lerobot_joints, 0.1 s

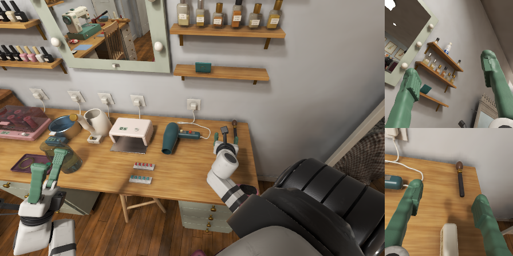R joints -13 10 106 -46 -56 70, 377 -452 191, 56 -70 -44, -79 -61 -4, 70. L joints 21 -1 63 -39 75 -67, 494 81 398, 28 -64 72, -80 26 54, 86. Torso joints 855. Camera 112 -50 744, 53 -43 -73, -63 -78 0
{"right_j1.pos": -13.4, "right_j2.pos": 10.3, "right_j3.pos": 105.5, "right_j4.pos": -45.9, "right_j5.pos": -56.3, "right_j6.pos": 70.0, "right_grip.pos": 70, "left_j1.pos": 20.5, "left_j2.pos": -1.5, "left_j3.pos": 62.8, "left_j4.pos": -38.6, "left_j5.pos": 75.4, "left_j6.pos": -66.6, "left_grip.pos": 86, "t1.pos": 855.2}

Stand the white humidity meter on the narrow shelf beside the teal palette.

{"right_j1.pos": -18.8, "right_j2.pos": 8.9, "right_j3.pos": 110.0, "right_j4.pos": -35.6, "right_j5.pos": -57.6, "right_j6.pos": 61.1, "right_grip.pos": 70, "left_j1.pos": 20.4, "left_j2.pos": -1.5, "left_j3.pos": 62.9, "left_j4.pos": -38.7, "left_j5.pos": 75.3, "left_j6.pos": -66.5, "left_grip.pos": 86, "t1.pos": 855.2}
